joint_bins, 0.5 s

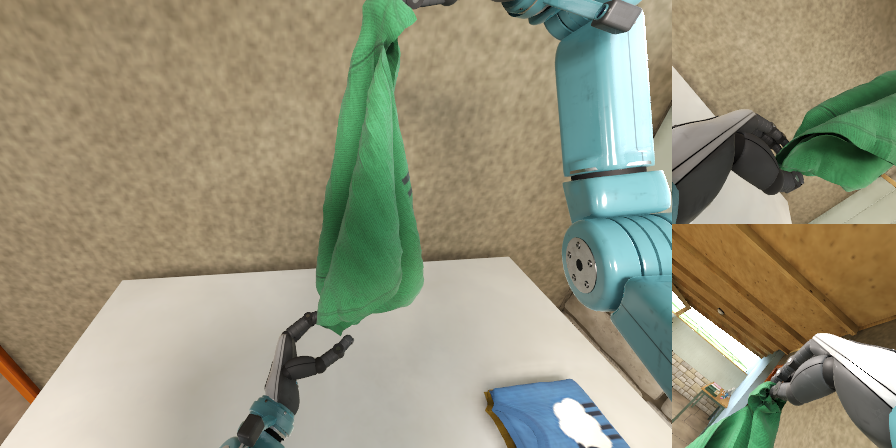R joints 86 17 -10 70 115 -80 -31, 473 -96 1531, -3 88 -47, -2 47 88, 0, tips 14 37 125, 22 49 125, 4 46 124. L joints 1 3 -31 103 136 -2 -36, 454 -44 1091, 33 -91 24, -94 -34 0, 38, tips 15 -21 125, 21 -73 126, 4 -73 125. Torso joints 412. Base. Head -6 32. Camera 126 -9 1491, 85 -9 -52, -10 -99 0

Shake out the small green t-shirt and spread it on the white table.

128 128 128 128 128 128 128 1 128 128 128 128 128 128 128 128 128 128 128 128 128 128 128 128 48 128 120 128 128 137 128 128 136 128 128 128 128 128 128 128
